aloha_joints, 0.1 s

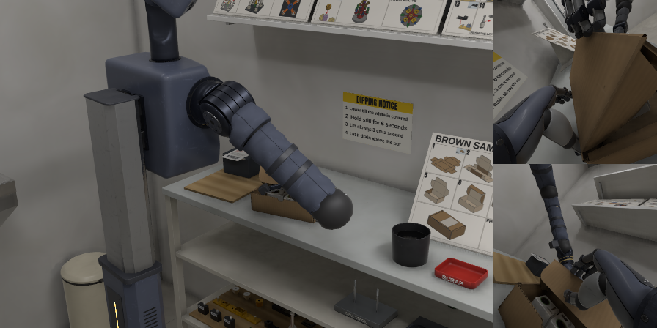R joints 24 47 -69 112 50 13 -10, 425 0 139, 41 70 -59, 30 51 81, 35, tips 16 22 124, 21 71 125, 4 72 126, -13 72 122, -28 74 109. L joints 80 33 -124 83 -8 11 84, 544 59 41, 9 -23 -97, -35 90 -24, 96, tips 15 12 123, 21 -104 124, 4 -106 125, -12 -107 122, -28 -104 102. Torso joints 841. Base. Camera -806 -1396 878, 58 73 -36, 77 -63 -4
[1.403, 0.568, -2.157, 1.456, -0.136, 0.184, 1.468, 1.00, 0.015, 0.012, 0.123, 0.021, -0.104, 0.124, 0.004, -0.106, 0.125, -0.012, -0.107, 0.122, -0.028, -0.104, 0.102, 0.426, 0.827, -1.201, 1.960, 0.881, 0.231, -0.182, 0.36, 0.016, 0.022, 0.124, 0.021, 0.071, 0.125, 0.004, 0.072, 0.126, -0.013, 0.072, 0.122, -0.028, 0.074, 0.109, 0.841, 0.000, 0.000, 0.000]

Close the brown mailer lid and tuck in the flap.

[1.402, 0.568, -2.155, 1.455, -0.136, 0.184, 1.467, 1.00, 0.015, 0.012, 0.123, 0.021, -0.100, 0.126, 0.004, -0.106, 0.125, -0.012, -0.106, 0.122, -0.028, -0.105, 0.103, 0.430, 0.826, -1.204, 1.956, 0.879, 0.233, -0.181, 0.25, 0.016, 0.031, 0.122, 0.021, 0.066, 0.124, 0.004, 0.068, 0.125, -0.013, 0.066, 0.122, -0.028, 0.068, 0.109, 0.841, 0.000, 0.000, 0.000]
